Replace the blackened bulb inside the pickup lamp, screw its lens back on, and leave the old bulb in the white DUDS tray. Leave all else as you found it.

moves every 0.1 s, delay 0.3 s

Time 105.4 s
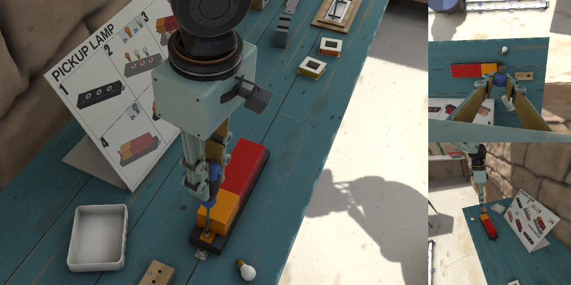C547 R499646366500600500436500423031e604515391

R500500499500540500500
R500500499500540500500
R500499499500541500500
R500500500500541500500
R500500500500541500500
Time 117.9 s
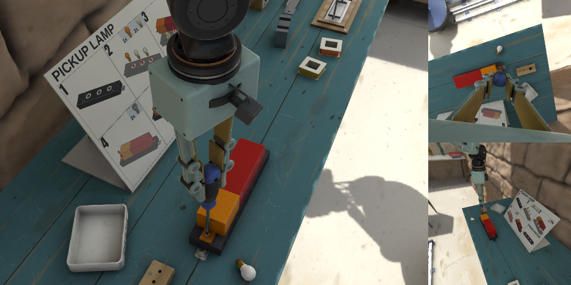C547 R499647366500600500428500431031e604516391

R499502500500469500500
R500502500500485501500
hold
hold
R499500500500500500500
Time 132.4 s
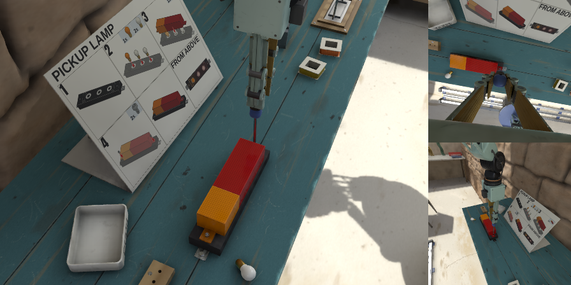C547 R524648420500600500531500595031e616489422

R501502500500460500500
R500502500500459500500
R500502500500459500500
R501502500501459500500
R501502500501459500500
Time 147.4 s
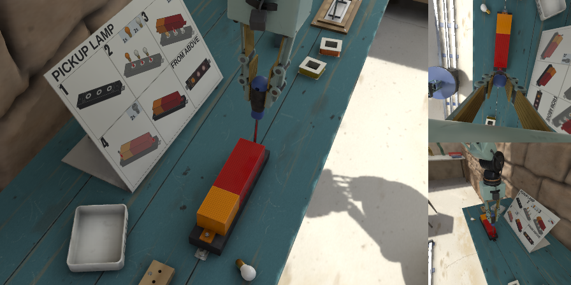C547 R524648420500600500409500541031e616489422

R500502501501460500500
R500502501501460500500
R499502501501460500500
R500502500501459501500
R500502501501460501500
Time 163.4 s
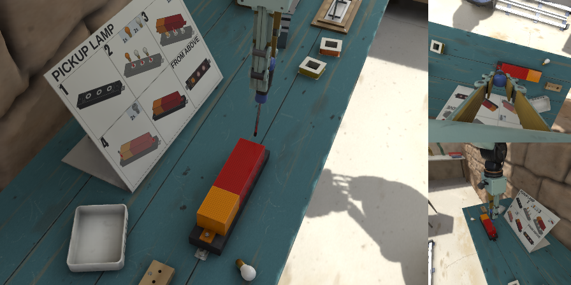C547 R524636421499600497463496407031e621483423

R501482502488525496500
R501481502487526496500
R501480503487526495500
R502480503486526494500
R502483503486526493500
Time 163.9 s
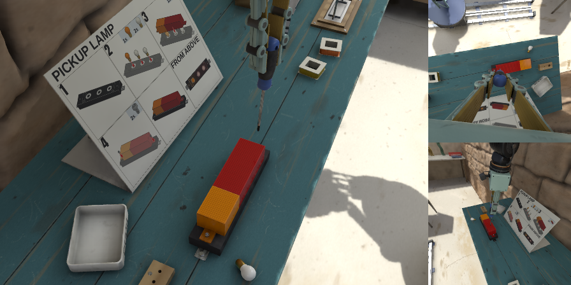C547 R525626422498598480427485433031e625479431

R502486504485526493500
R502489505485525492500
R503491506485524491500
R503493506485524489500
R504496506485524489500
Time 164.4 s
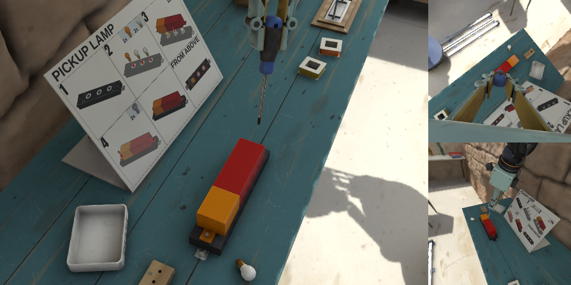C547 R526617423493591459404484479031e629475442

R505499507484523488500
R505501508484523488500
R505503509484522487500
R506506509484521486500
R505508510484521486500
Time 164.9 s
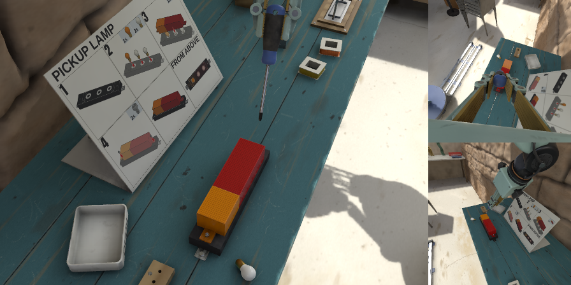C547 R528615426487579440403504526031e630476453

R506509510484521486500
R507510511484520485500
R506512511484520485500
R506513511484519484500
R507512510484519484500
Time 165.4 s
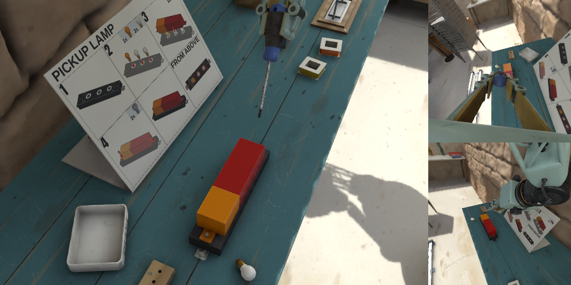C547 R531618431478564426426538555031e629481464

R507513510484519484500
R506513510484519485500
R506513511484519485500
R506513511483518484500
R506513510482518484500
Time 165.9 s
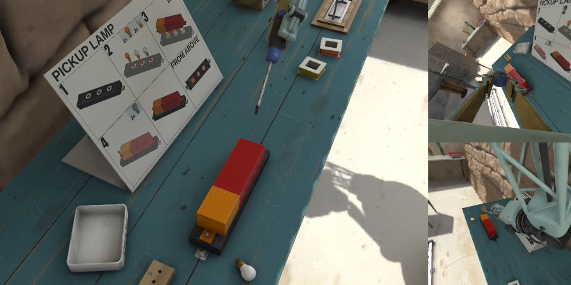C547 R535626437464547419469575558031e627489478

R506513510483517484500
R506513509483517485500
R506514510483517485500
R505515509482517484500
R505515508482517484500
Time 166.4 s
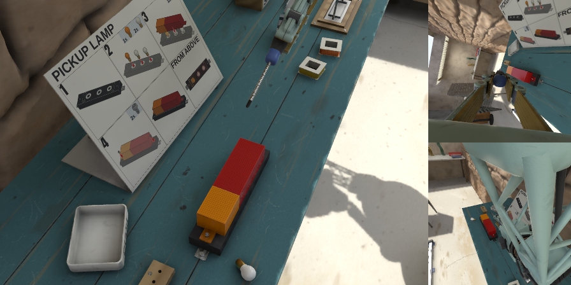C547 R538632442450535421507593537031e626496485

R505516508482517485500
R505517508482517485500
R504517508482517485500
R504517506482517485500
R504519506482518485500
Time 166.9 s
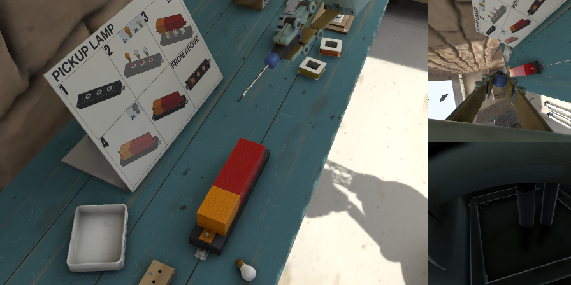C547 R541640447434526429540592497031e624503491

R503520506481518485500
R502520505481518486500
R502522504481518486500
R502524503482518487500
R502525503482519487500
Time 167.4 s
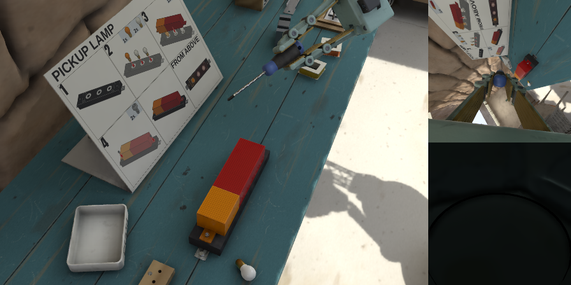C547 R542650451420524445554569451031e619511493

R501526503482520488500
R501527502482520489500
R501528502482521490500
R501528502482521491500
R501527501485520492500
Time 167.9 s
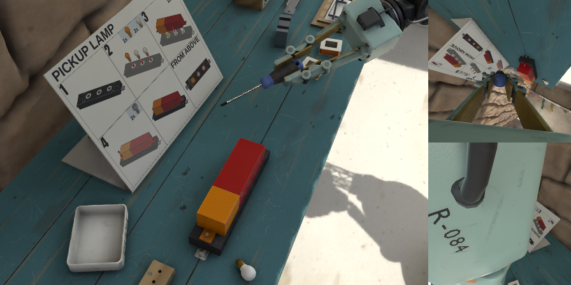C547 R544663453411528465543532416031e612521487

R501525501488517494500
R500520500493511496500
R500517500498505498500
R501518499500502499500
R502520500
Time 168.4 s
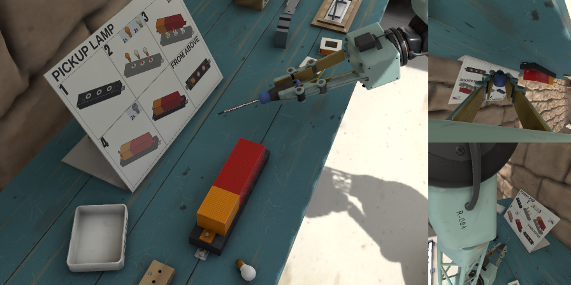C547 R544678454407533486515501401031e602533474

R502521501
R504522501
R502514500500500499500
R501505500
hold
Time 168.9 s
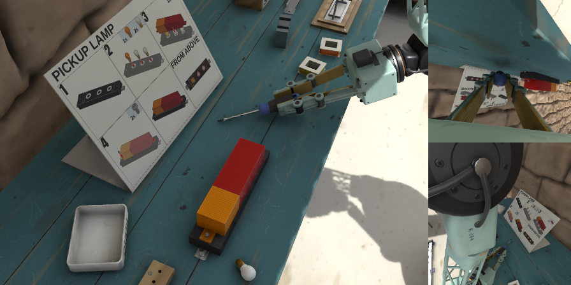C547 R545688454406533488512500401031e597543472

hold
R501505500
R501509500500500499523
hold
hold
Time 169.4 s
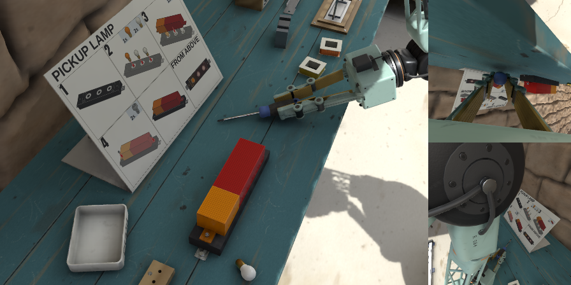C547 R546690454406533488512500401031e597548473

R500500500
hold
hold
hold
hold
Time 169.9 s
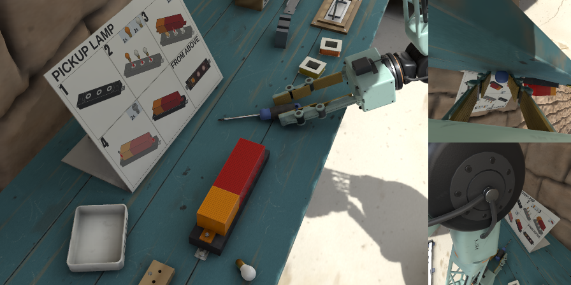C547 R546692454406533488512500401054e596550474

R500489500
R500477499500500500524
R499470497501497500500
R496469494502492502500
R492472489503484504500
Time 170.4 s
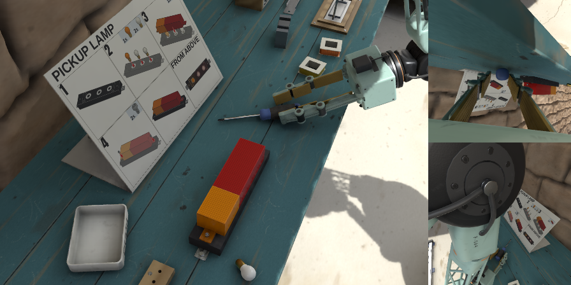C547 R546689454406533488512500401054e597548473

R491477483505478506500
R490481482507474508500
R491482481509472510500
R491484482510472510500
R491486482511472511500
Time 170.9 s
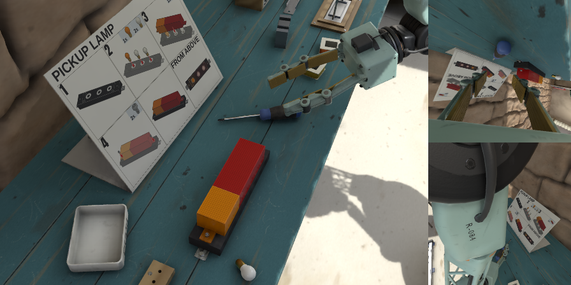C547 R543675448409530470534509406078e603534479

R492489483513473511500
R492492484514474511500
R492493483514475512500
R491495483515476512500
R491497483515477512500
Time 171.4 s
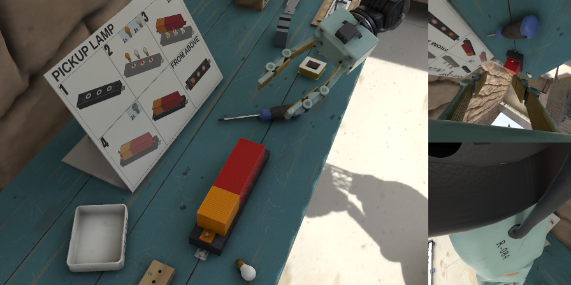C547 R537667439427524436568537436078e608530488

R491496483515478512500
R491497484516478512500
R492496484517478512500
R492497485517479512500
R491498485516480512500
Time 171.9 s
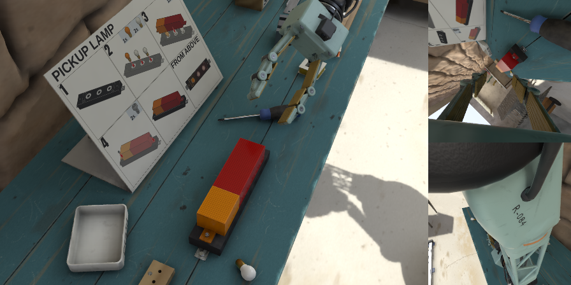C547 R533665430453531417574565482078e608527485

R492498484516480512500
R492497484517479512500
R492496485517479512500
R491497485517479512500
R492498485516479512500
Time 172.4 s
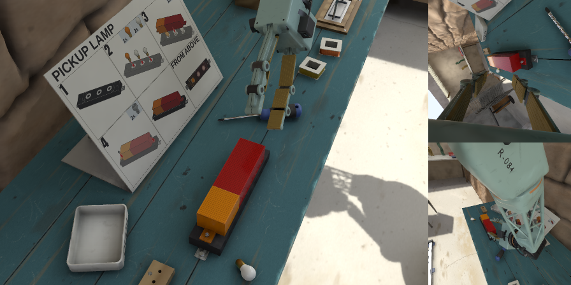C547 R528664422478549416554578531078e606523474

R492498484517479512500
R492497485517479512500
R491497485517478512500
R491499485516478512500
R491501484516478511500
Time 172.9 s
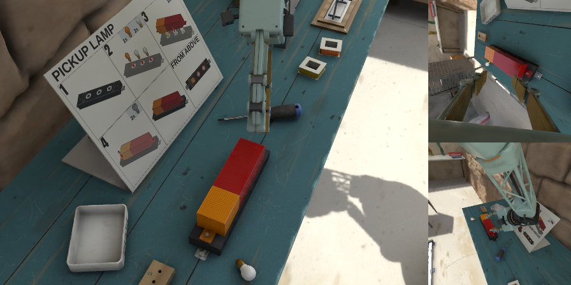C547 R524662414496570428516571568078e604517459

R492501484516478511500
R492502485517478511500
R493504486517477510500
R493506485516477509500
R491509485516476509500
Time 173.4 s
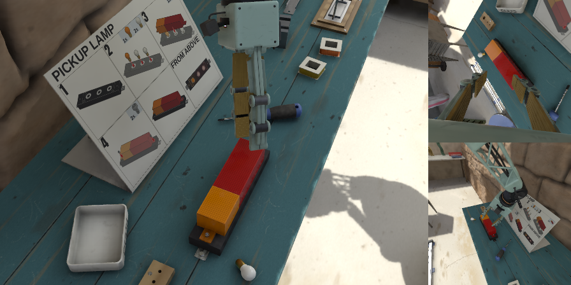C547 R519662406506587451470548582078e603512440

R493509486516476509500
R493510486515476508500
R493510486515477507500
R494510488514479507500
R496509490511482506500
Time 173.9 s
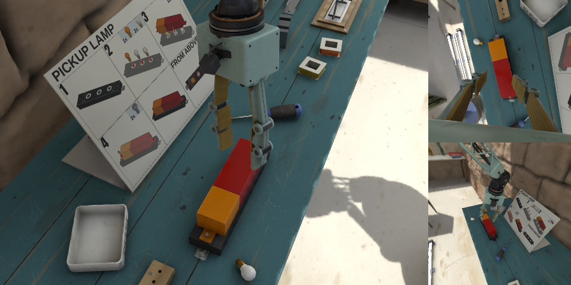C547 R514665399506598479430519569078e603511421

R497510493508488504500
R499511496505493502500
R500507498
R501502500
hold
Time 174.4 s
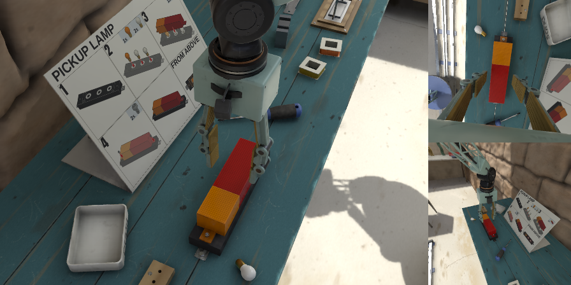C547 R511671394501600499410501544078e603513407

hold
R500508500
R499516500
R499522500
R500521500
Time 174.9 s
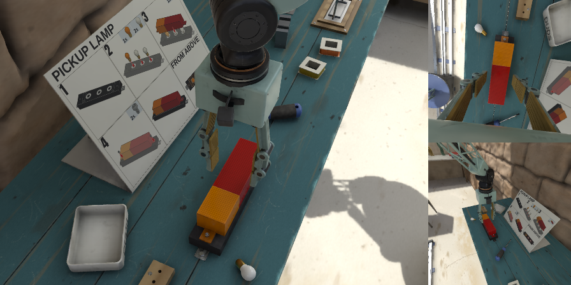C547 R511672393500600500410500543078e603513405

R501517500
R501513500
R500507500
hold
hold
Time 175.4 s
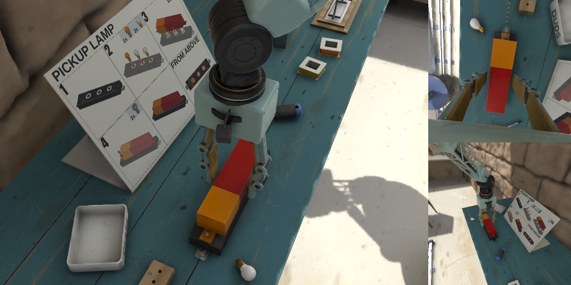C547 R511682393501600500410501543078e600520405

R501500501500500500466
hold
R500500500
hold
hold
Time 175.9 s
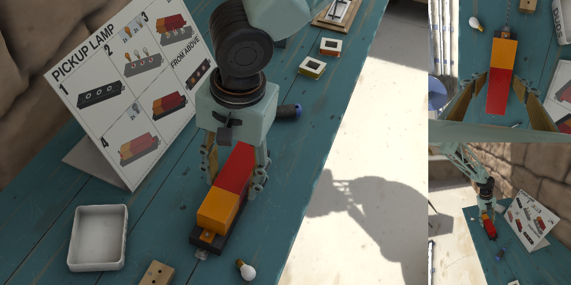C547 R511683393500600500410500543078e599521405

hold
hold
hold
R500495500
R500488500
R500479500
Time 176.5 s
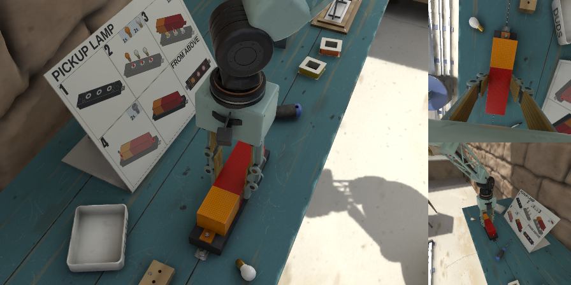C547 R511683393500600500410500543057e599521405

R502473501
R512474504
R525480507
R537490510
R543496511
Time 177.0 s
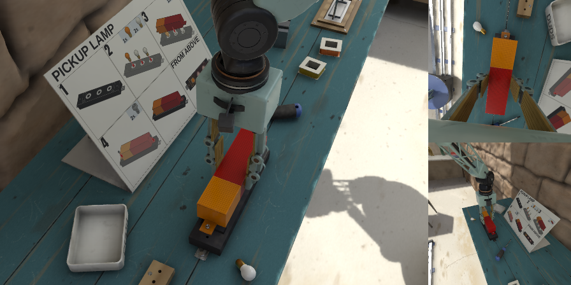C547 R512674394500600500410500543057e602515405

R545500512
R543502512
R534511509
R523523506
R511531503
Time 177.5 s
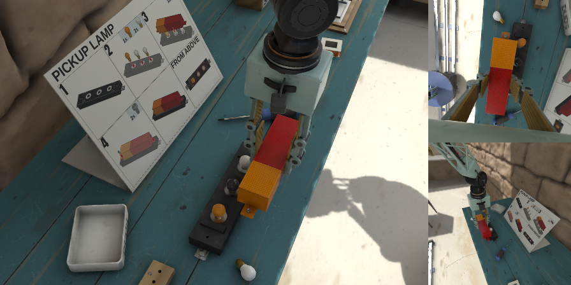C547 R533670399498600499410498543057e611498408

R503532501
R500527499
R500522499
R501513500
R500507500
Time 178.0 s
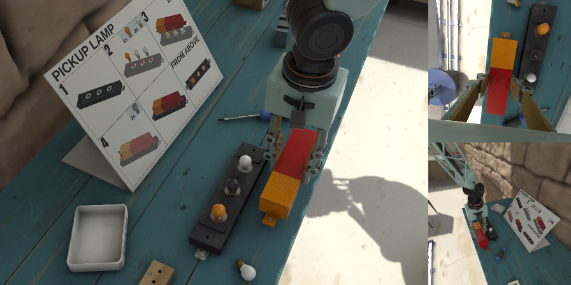C547 R541683401501600500410501543057e609501409

R500504500
R500504500
hold
hold
hold
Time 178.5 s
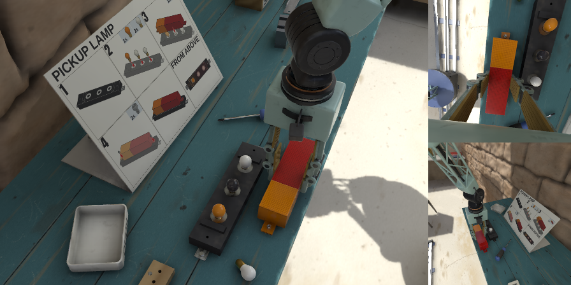C547 R541689401500600500410500543057e606506409

hold
R500501500500500500519
hold
hold
hold
hold
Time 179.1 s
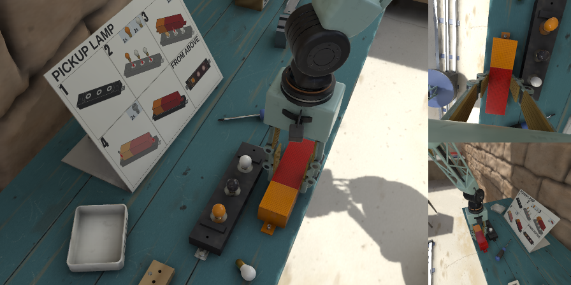C547 R541690401500600500410500543057e606507409

hold
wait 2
R500490500
R499479500500500500470
R496470499
R490469497
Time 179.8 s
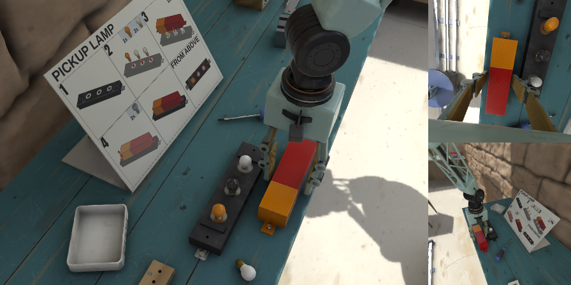C547 R541689401500600500410500543076e606506409

R475475493
R460484489
R452495487
R453502487
R459507489
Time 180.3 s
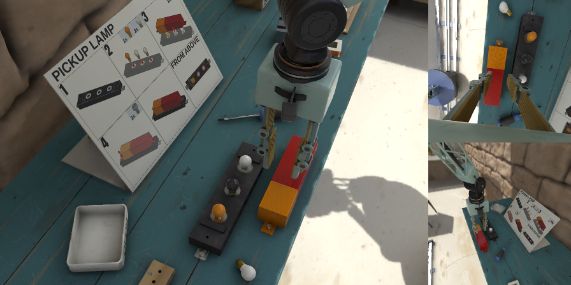C547 R534675399500600500410500543046e610500409

R467513491500500502500
R479516495
R489517498
R496517500
R499514500
